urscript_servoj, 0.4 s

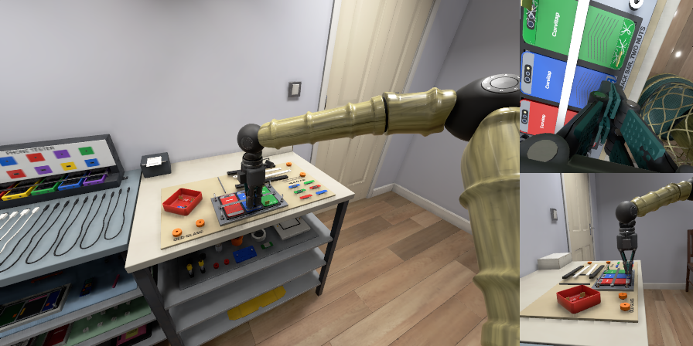R joints 124 27 64 107 -63 -74 -42, 672 -10 55, 0 0 -100, -93 -35 0, 0. Torso joints 400. Camera 140 -5 474, 87 -4 -50, -5 -100 0
servoj([2.1689, 0.4758, 1.1086, 1.8673, -1.0948, -1.2939, -0.7358])
rq_move(255)
set_torso([0.400])

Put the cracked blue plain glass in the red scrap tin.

servoj([2.1854, 0.4062, 1.1280, 1.8049, -1.0428, -1.3071, -0.6471])
set_torso([0.399])
